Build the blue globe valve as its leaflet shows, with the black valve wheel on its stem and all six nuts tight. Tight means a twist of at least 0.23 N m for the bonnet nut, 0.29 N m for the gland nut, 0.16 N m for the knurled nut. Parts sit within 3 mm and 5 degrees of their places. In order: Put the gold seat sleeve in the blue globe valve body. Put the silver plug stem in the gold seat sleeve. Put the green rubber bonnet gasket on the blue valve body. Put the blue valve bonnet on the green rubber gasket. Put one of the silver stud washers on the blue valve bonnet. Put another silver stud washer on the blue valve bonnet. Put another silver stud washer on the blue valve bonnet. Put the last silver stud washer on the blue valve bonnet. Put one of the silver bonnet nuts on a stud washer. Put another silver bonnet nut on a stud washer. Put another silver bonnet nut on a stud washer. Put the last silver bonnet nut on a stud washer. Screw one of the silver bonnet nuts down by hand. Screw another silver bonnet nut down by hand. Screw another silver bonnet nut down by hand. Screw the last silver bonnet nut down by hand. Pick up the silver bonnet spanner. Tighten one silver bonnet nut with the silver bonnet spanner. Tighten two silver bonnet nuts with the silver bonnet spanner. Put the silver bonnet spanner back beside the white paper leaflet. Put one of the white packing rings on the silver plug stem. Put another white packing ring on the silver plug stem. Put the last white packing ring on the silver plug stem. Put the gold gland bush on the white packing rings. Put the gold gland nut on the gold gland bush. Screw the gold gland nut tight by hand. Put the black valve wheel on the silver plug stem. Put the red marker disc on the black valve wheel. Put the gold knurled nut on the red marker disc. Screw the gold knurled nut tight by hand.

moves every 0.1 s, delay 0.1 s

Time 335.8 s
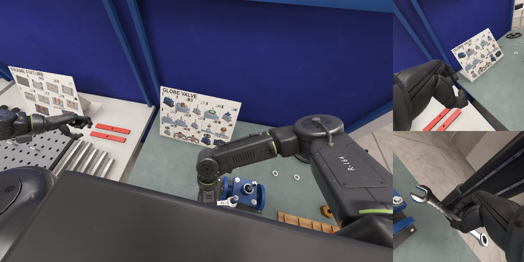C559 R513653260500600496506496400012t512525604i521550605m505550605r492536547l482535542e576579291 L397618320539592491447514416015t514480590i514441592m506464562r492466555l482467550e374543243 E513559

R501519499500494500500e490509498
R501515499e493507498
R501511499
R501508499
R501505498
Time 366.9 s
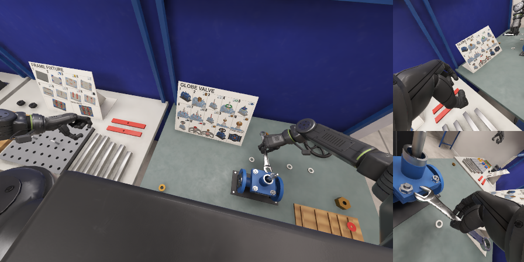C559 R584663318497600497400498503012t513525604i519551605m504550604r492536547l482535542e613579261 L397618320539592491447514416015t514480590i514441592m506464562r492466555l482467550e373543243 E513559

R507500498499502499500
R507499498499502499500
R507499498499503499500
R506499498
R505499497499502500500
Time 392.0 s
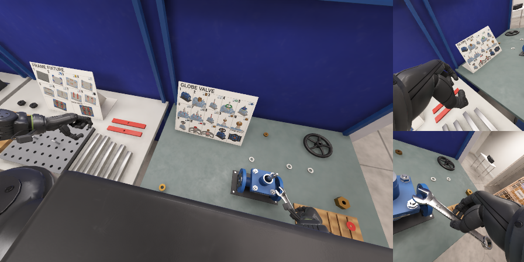C559 R594658251495600508593502536013t512525605i520551605m505550605r492536547l482535542e564596167 L397618320539592491447514416015t514480590i514441592m506464562r492466555l482467550e373544244 E513559

R498510486
R499509491t501518494
R500507494
R501505496
R501504497
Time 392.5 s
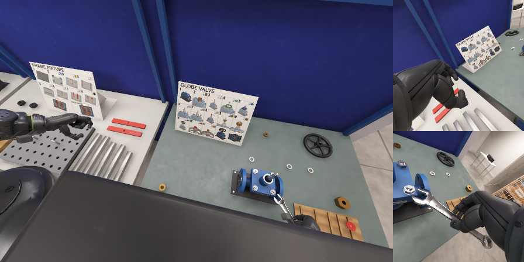C559 R593662246495600508593502536013t512525604i520551605m505550605r492536547l482535542e560593163 L397618320539592491447514416015t514480590i514441592m506464562r492466555l482467550e373544244 E513559

R501503498
hold
hold
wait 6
R501501501
R502501501
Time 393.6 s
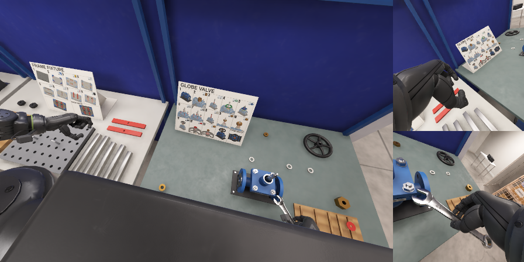C559 R593663245495600508593502536013t512525604i520551605m505550605r492536547l482535542e559592163 L397618320539592491447514416015t514480590i514441592m506464562r492466555l482467550e373544244 E513559

hold
hold
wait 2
R499500501501501500500
R497501502502503499500
R496501503503505499500e490504502
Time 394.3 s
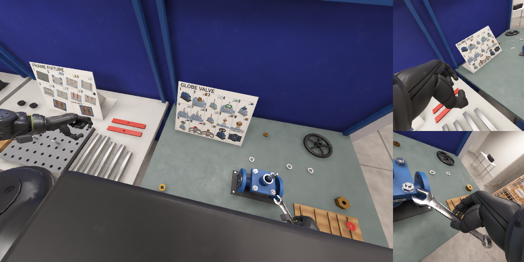C559 R593663245495600508594502535013t512525604i520551605m505550605r492536547l482535542e559593164 L397618320539592491447514416015t514480590i514441592m506464562r492466555l482467550e373544244 E513559

R496501503504506499500e493503502
R497501502
R498501502
R501501503
R504500503500498500500
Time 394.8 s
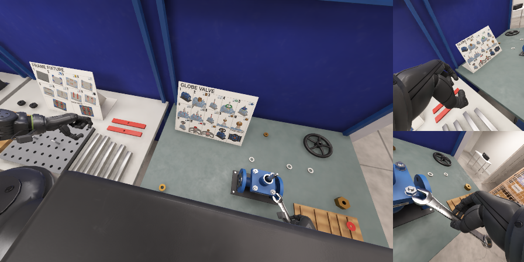C559 R591663247497599512596499529013t512525604i520551605m505550605r492536547l482535542e556594164 L397619320539592491447514416015t514480590i514441592m506464562r492466555l482467550e373544244 E513559

R506500503500496500500
R507500503500495500500
R507500503500494500500
R507500503500493500500
R507500503500492500500
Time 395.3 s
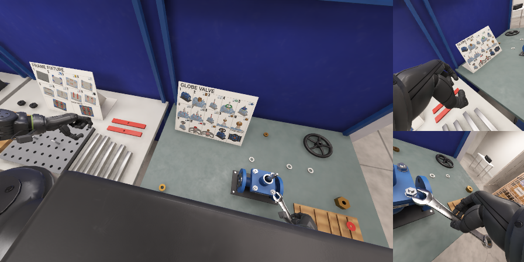C559 R593663248497599512594499534013t512525604i520551605m505550605r492536547l482535542e560594164 L397618320539592491447514416015t514480590i514441592m506464562r492466555l482467550e373544244 E513559

R507500504500492501500
R507500504500492500500
R507500504500492500500
R507499505500492500500
R506499505500493500500
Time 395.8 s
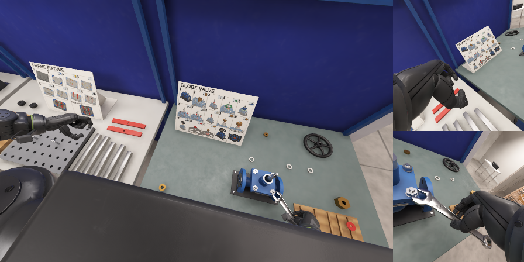C559 R595664250495599511589499546013t512525604i520551605m505550605r492536547l482535542e567592164 L397618320539592491447514416015t514480590i514441592m506464562r492466555l482467550e373544244 E513559

R503500504
R499500503
R497500502t503518494
R497499502
R497500503
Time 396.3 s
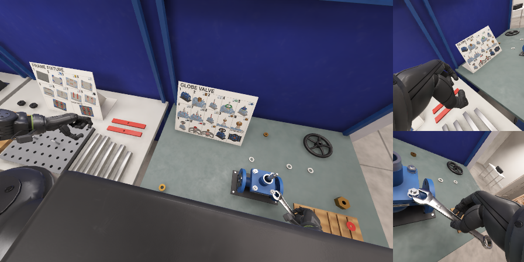C559 R596664251495599511586499551013t512525604i520551605m505550605r492536547l482535542e571591165 L397618320539592491447514416015t514480590i514441592m506464562r492466555l482467550e373544244 E513559

R496500503
R496500503
R497500503
hold
hold
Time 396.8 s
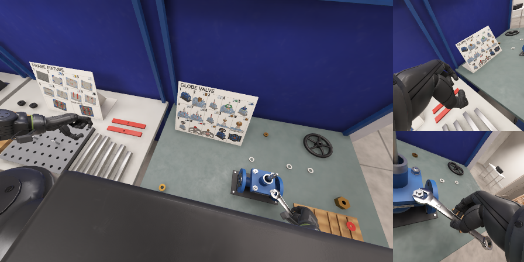C559 R594664253495599511586499551013t512525605i520551605m505550605r492536547l482535542e570593165 L397618320539592491447514416015t514480590i514441592m506464562r492466555l482467550e373544244 E513559

hold
hold
R499499499501502500500e497500499
R496499498501505499500e488503499
R494500497501508498500
R493500497501509498500
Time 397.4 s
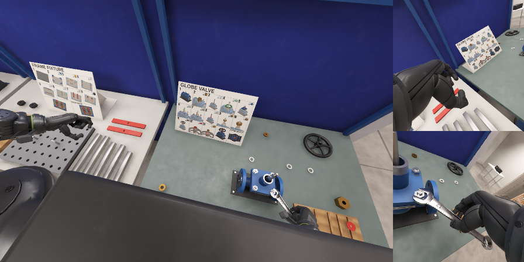C559 R593663253495599512587498549013t512525605i520551605m505550605r492536547l482535542e568593165 L397618320539592491447514416015t514480590i514441592m506464562r492466555l482467550e373544244 E513559

R493500497501509499500
R494500497501509499500
R494500497500509500500
R494500497500509500500e485505503
R494500498500509500500e491504503
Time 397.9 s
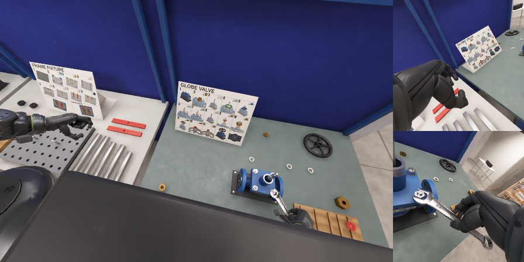C559 R591663251499599514593496536013t512525604i520551605m505550605r492536547l482535542e558596166 L397618320539592491447514416015t514480590i514441592m506464562r492466555l482467550e373544244 E513559

R494500498500508500500e494503503
R493500498500508500500e495503503
R493500498500509500500e496504503
R493500499500509500500e497504504
R493500499500509501500e497504504
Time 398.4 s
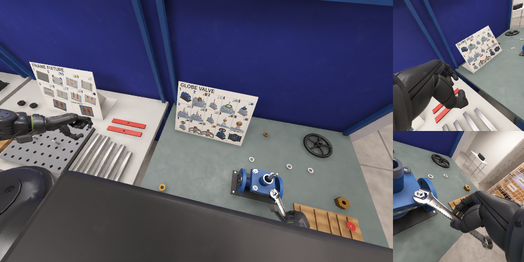C559 R588664250501599513597495524013t512525604i520551606m505550605r492536547l482535542e554598167 L397618320539592491447514416015t514480590i514441592m506464562r492466555l482467550e373544244 E513559

R493500499500508501500e497504504
R493500499500508500500e497505504
R493499499500509500500e498505504
R494499500500508500500e499505504
hold
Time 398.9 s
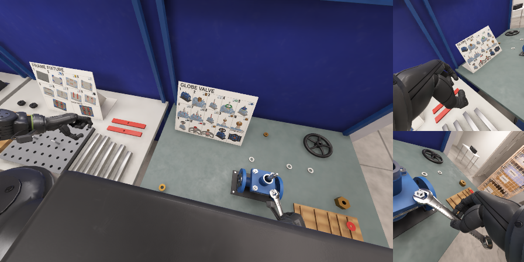C559 R585663250503599513599496511013t512525604i520551606m505550605r492536547l482535542e553600169 L397618320539592491447514416015t514480590i514441592m506464562r492466555l482467550e373544244 E513559

hold
R500500500t501518494i499489496
R500500500
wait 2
R498500500500502500500
R496500500500505500500
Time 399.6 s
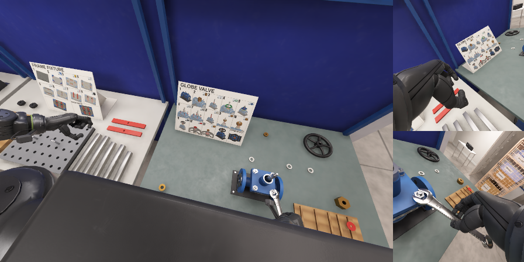C559 R584663250504599513600496506013t512525604i521551606m505550605r492536547l482535542e553600169 L397618320539592491447514416015t514480590i514441592m506464562r492466555l482467550e373544244 E513559

R496500500t502517495m500492497
hold
hold
hold
R503500501500496501500t502514496i497490497
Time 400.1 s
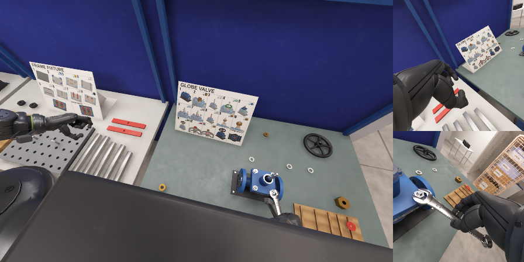C559 R583663249504599513600495501013t512526605i521551606m505551606r492536547l482535542e550601170 L397618320539592491447514416015t514480590i514441592m506464562r492466555l482467550e373544244 E513559

R506500501500492501500t502513496i497491497m500492497
R507499501500492502500t502513496m500493497
R506499500500494503500t502512496
R504499499t501512496i499492497
R504500496t501513496m500495498
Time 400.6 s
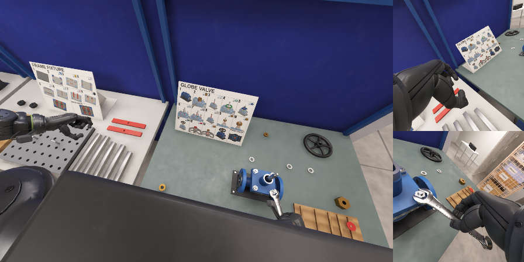C559 R584663250501599513600498510013t513524605i520551606m505550605r492536547l482535542e555600169 L397618320539592491447514416015t514480590i514441592m506464562r492466555l482467550e373544244 E513559

R504500493t501516495i499491497m499494497
R504500491t501519494i499490497m499493497
R504500490t502520493
R504499490i498490496
R504498491t501518494m500492497
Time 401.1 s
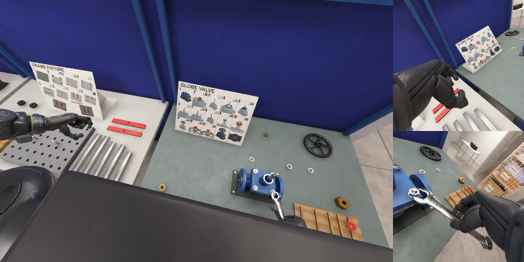C559 R586663247500599513599499510013t513525604i521551606m505550605r492536547l482535542e556597166 L397618320539592491447514416015t514480590i514441592m506464562r492466555l482467550e373544244 E513559

R504497491t501517495
R504497493i498491497
R503497495t502516495m500492496
Rt503516495i499492497m500493496
Rt503515496i499493498m499494497
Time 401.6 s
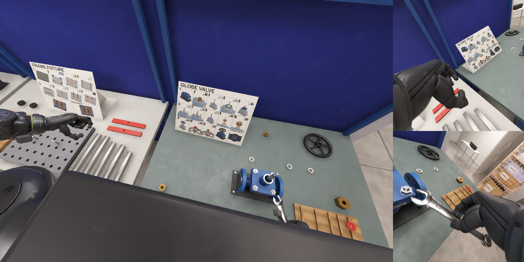C559 R587662243500599513599499510013t511524605i520550605m506550605r492536547l482535542e556594164 L397618320539592491447514416015t514480590i514441592m506464562r492466555l482467550e373544244 E513559

Rt502514496
hold
hold
R504500501499497500500m500494498e511497499
R507500502499494500500t502513496e518495498
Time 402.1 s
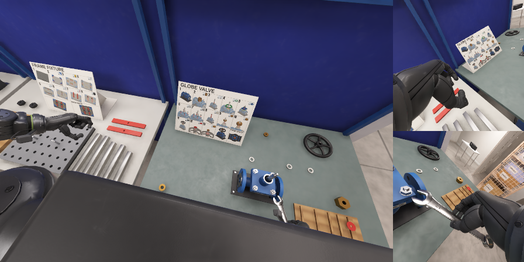C559 R587662243500599513599499510013t512524605i520551606m505550605r492536547l482535542e556594164 L397618320539592491447514416015t514480590i514441592m506464562r492466555l482467550e373544244 E513559

R512500503500489501500e526491497
R516500504500486501500e530488496
R519500505500482500500e537485498
R520500507500480500500
R521500509500479500500
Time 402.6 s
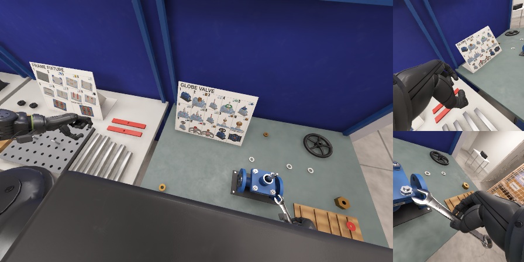C559 R592662245497599512595499530013t512524605i520551606m505550606r492536547l482535542e567590163 L397618320539592491447514416015t514480590i514441592m506464562r492466555l482467550e373544244 E513559

R521499510500479501500
R520499512500479500500
R519499513500478500500
R517499513500479500500e543480515
R516500513500480500500e541480517
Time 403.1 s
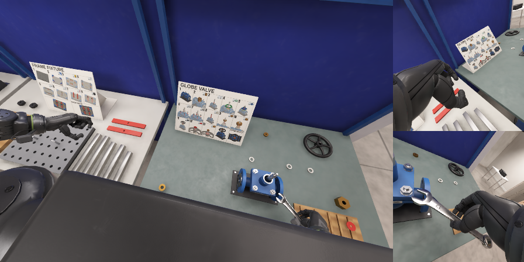C559 R601662250493599510581499559013t512524605i520551606m505550606r492536547l482535542e586582166 L397618320539592491447514416015t514480590i514441592m506464562r492466555l482467550e373544244 E513559

R514500513501483500500
R511500512500485500500
R508499509500488500500
R506499508500491500500
R505499505500494500500
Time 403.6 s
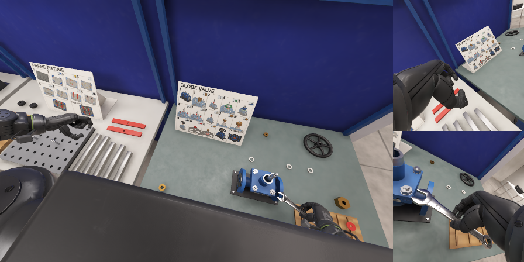C559 R605662255491599509564499577013t512524605i520551606m505550606r492536547l482535542e601575172 L397618320539592491447514416015t514480590i514441592m506464562r492466555l482467550e373544244 E513559

R503499504500496500500
hold
hold
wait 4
Rt502517494i499491496m500492496l500500501
Rt503526490i498486495m499488494
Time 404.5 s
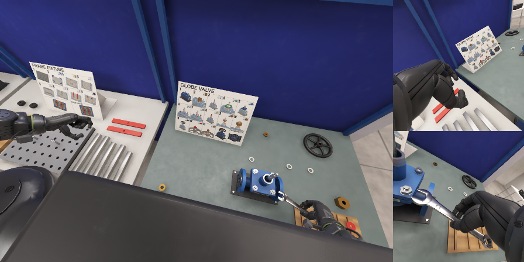C559 R606662256491599508561499580013t512524605i520551606m505550606r492536547l482535542e604574175 L397618320539592491447514416015t514480590i514441592m506464562r492466555l482467550e373544244 E513559

Rt504530487i497485493m499486492
Rt505531486i497484493m499485492
Rt505531486
Rt504527487m501484492
R501501500t503514493i497494498m502495498
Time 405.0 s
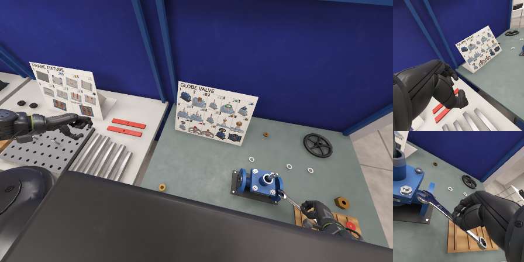C559 R606662256491599508561499580000t512540600i520541602m503541601r492536547l481535543e604573175 L397618320539592491447514416015t514480590i514441592m506464562r492466555l482467550e373544244 E513559

Rt502506498i497496499m501499500
Rt499487506i500506502m501510505r500498506l501498505
Ri500505502
hold
hold
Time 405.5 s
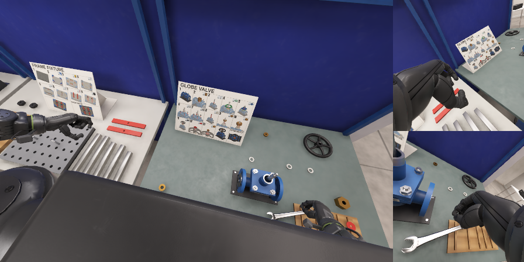C559 R606662256491599508561499580000t514539602i520548605m505544603r492534552l482533547e604574175 L397618320539592491447514416015t514480590i514441592m506464562r492466555l482467550e373544244 E513559

Rr500500502l500500501
Rt500498501l500500501
R501508498500493498500t500493500i500506499m500506500l500500501
R502520496499483495500t500488500i500511500m500512500r500500501l500500501
R503531494498473492500
